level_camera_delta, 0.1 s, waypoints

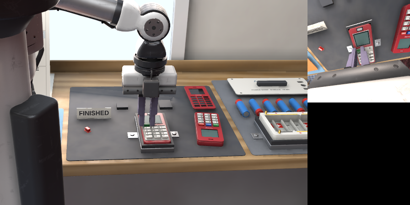R 12 514 904, 0 100 0, 99 0 12, 12. Base. Camera 554, 2 46 89, 100 -5 0

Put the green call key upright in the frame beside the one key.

R500501500500500500508 B500500500
